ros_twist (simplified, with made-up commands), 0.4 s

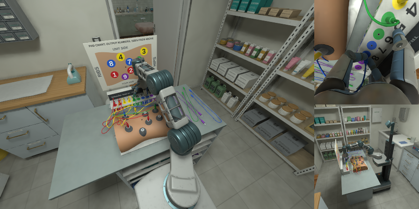R 697 -55 983, 4 -12 -99, 95 -31 7, 4, tips 0 -10 156, 98 0 156, 0 13 158, -97 0 155. Base. Camera 14 133 1569, 65 -27 -71, -38 -93 0

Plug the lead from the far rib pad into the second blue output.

twist: {linear: {x: -0.001, y: -0.003, z: -0.024}, angular: {x: 0.00, y: 0.00, z: 0.00}}
gripper: {position: 0.000}
thumb: {thumb_x: 0.000, thumb_y: 0.000, thumb_z: 0.000}
index: {index_x: 0.000, index_y: 0.000, index_z: 0.000}
middle: {middle_x: 0.000, middle_y: 0.000, middle_z: 0.000}
ring: {ring_x: 0.000, ring_y: 0.000, ring_z: 0.000}
cmd_vel: {linear: {x: 0.000, y: 0.000}, angular: {z: 0.000}}
